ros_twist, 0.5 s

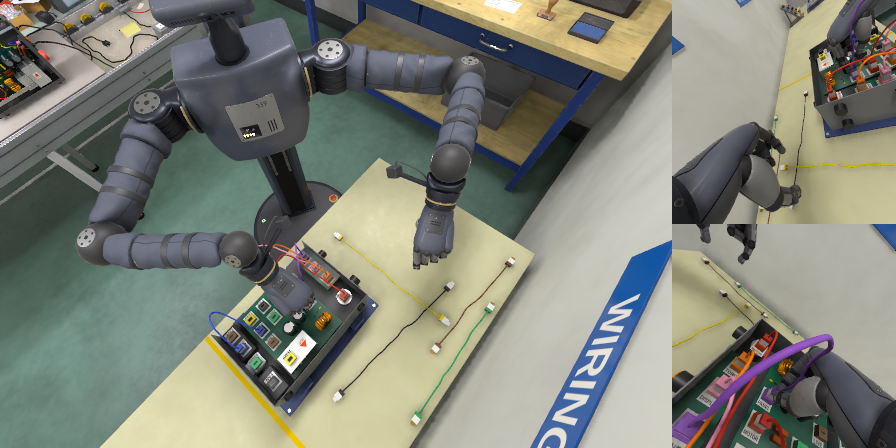R 569 -17 123, 5 5 -100, 83 56 7, 0, tips 15 39 125, 16 54 126, 6 45 63, -10 43 56, -22 42 51. L 565 268 180, 5 0 -100, -84 54 -4, 33, tips 15 -14 124, 15 -80 125, 6 -44 74, -10 -40 66, -21 -39 59. Base. Camera 762 62 862, -44 6 -90, 30 95 -8

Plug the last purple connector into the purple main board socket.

right_twist: {linear: {x: 0.001, y: 0.002, z: 0.017}, angular: {x: 0.00, y: 0.00, z: 0.00}}
right_gripper: {position: 0.000}
right_thumb: {thumb_x: 0.000, thumb_y: 0.000, thumb_z: 0.000}
right_index: {index_x: 0.000, index_y: 0.000, index_z: 0.000}
right_middle: {middle_x: 0.000, middle_y: 0.000, middle_z: 0.000}
right_ring: {ring_x: 0.000, ring_y: 0.000, ring_z: 0.000}
right_little: {little_x: 0.000, little_y: 0.000, little_z: 0.000}
left_twist: {linear: {x: 0.087, y: 0.098, z: -0.090}, angular: {x: -0.02, y: -0.06, z: 0.69}}
left_gripper: {position: 0.033}
left_thumb: {thumb_x: 0.000, thumb_y: 0.000, thumb_z: 0.000}
left_index: {index_x: 0.000, index_y: 0.000, index_z: 0.000}
left_middle: {middle_x: 0.000, middle_y: 0.000, middle_z: 0.000}
left_ring: {ring_x: 0.000, ring_y: 0.000, ring_z: 0.000}
left_little: {little_x: 0.000, little_y: 0.000, little_z: 0.000}
cmd_vel: {linear: {x: 0.000, y: 0.000}, angular: {z: 0.000}}
